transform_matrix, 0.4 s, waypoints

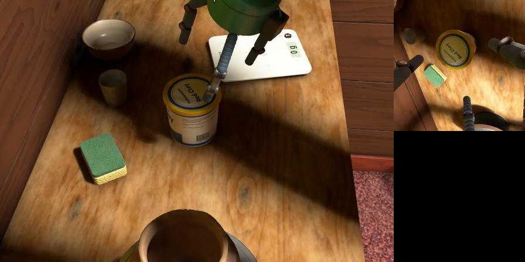R 389 488 1101, 20 27 -94, 36 -91 -19, 128. Camera -283 518 1656, 68 0 -73, -2 -100 -2
matrix: 0.911 0.361 0.198 0.389 0.303 -0.914 0.271 0.488 0.279 -0.187 -0.942 1.101; gripper: 0.128

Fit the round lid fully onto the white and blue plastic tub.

matrix: 0.905 0.365 0.220 0.383 0.293 -0.907 0.301 0.477 0.310 -0.208 -0.928 1.109
